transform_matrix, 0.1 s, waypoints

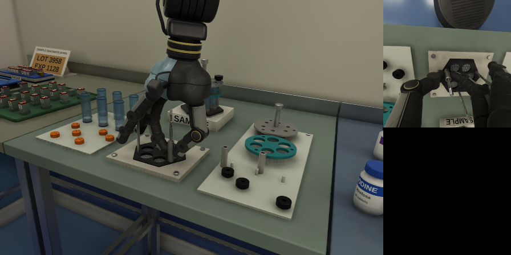R 385 -323 44, 1 10 -100, 24 97 9, 8, tips 0 -16 176, 30 100 175, 0 15 178, -30 100 175. Camera -119 -462 295, 91 18 -37, 21 -98 4
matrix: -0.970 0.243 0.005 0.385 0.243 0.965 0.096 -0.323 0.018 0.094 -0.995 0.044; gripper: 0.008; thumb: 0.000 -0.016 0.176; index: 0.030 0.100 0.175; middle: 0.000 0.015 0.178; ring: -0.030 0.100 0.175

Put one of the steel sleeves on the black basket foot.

matrix: -0.970 0.244 0.004 0.385 0.243 0.965 0.096 -0.323 0.019 0.094 -0.995 0.043; thumb: 0.000 -0.016 0.175; index: 0.030 0.099 0.175; ring: -0.030 0.099 0.175
